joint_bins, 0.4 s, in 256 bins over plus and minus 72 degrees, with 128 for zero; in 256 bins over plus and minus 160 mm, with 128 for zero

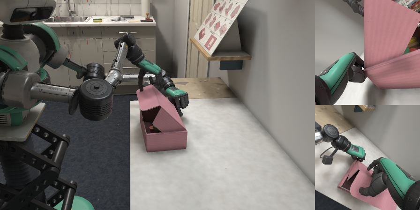R joints 86 12 -70 95 44 -97 69, 526 68 986, -2 0 -100, 100 5 -2, 42, tips 15 7 124, 15 84 125, 6 43 74, -10 40 66, -22 39 59. L joints 54 21 -28 56 97 -60 -73, 659 93 845, 21 -47 -86, -35 78 -52, 0, tips 9 -48 121, 21 -45 124, 6 -44 68, -10 -41 61, -21 -40 55. Torso joints 226. Base. Camera 431 -976 1415, 10 89 -43, 99 -11 1

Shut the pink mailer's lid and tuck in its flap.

124 134 118 145 104 133 141 32 128 143 126 129 112 126 128 128 126 128 128 126 129 129 125 128 128 128 128 128 128 128 0 128 128 128 129 127 128 128 128 128 128 128 128 128 128 128 128 128 128 128
